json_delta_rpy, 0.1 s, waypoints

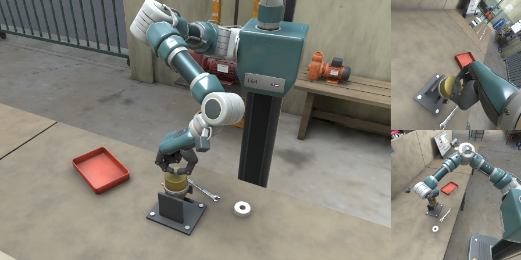R 569 -98 137, 0 0 -100, 11 -99 0, 1, tips 18 35 106, 18 57 109, 7 45 62, -10 43 56, -22 42 51. Camera 1126 169 686, -77 -30 -56, -37 93 1

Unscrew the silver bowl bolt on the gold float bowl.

{"arm": {"position": {"x": 1.4, "y": -2.3, "z": -0.4}, "rotation": {"roll": 0.2, "pitch": -0.5, "yaw": 40.3}, "grip": 0.00, "thumb": {"thumb_x": 0.6, "thumb_y": 14.2, "thumb_z": -7.7}, "index": {"index_x": 3.0, "index_y": -14.8, "index_z": -10.5}, "middle": {"middle_x": 0.0, "middle_y": -0.8, "middle_z": 0.5}, "ring": {"ring_x": -0.3, "ring_y": -0.5, "ring_z": 0.1}, "little": {"little_x": 0.7, "little_y": -0.9, "little_z": 0.8}}}
